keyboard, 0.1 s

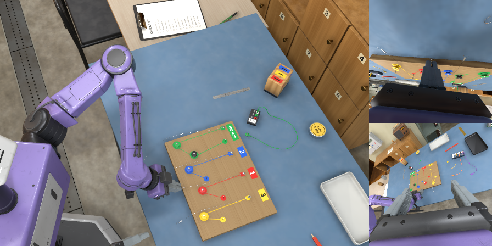R -55 900 163, 65 60 47, 33 34 -88, 94. L 1 1253 457, 61 79 10, -16 0 99, 2. Camera 2142, 2 87 49, 100 -2 0

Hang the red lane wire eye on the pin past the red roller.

L> d2 s4 q4 x2
